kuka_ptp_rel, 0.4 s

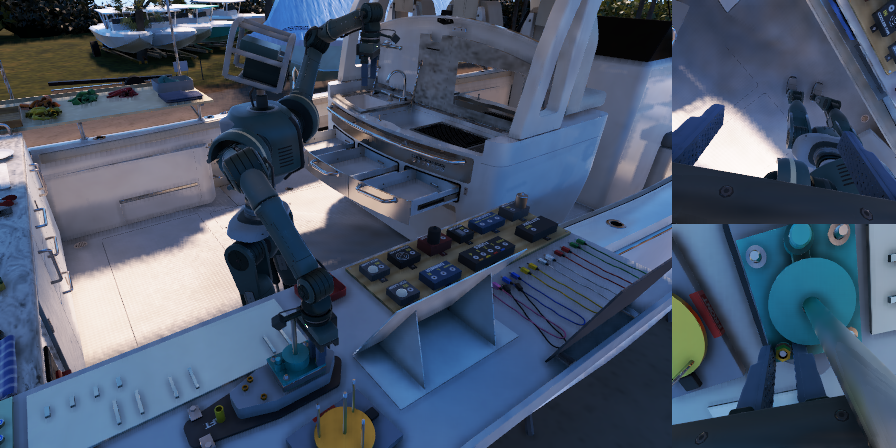R joints -55 129 -6 67 -28 50 101, 426 -593 92, 0 0 -100, -77 64 0, 18. L joints -1 141 36 93 -32 108 -148, 312 276 536, 0 0 -100, 0 -100 0, 110. Torso joints 509. Base. Camera 689 -1257 865, -27 82 -51, 95 31 0

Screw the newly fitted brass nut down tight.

R: PTP_REL {A1 -0.44, A2 2.35, A3 -3.40, A4 0.09, A5 5.63, A6 -1.18, A7 24.37}
R: GRIP(9.3)
L: PTP_REL {A1 0.06, A2 -0.07, A3 -0.03, A4 0.14, A5 -0.02, A6 -0.06, A7 0.04}
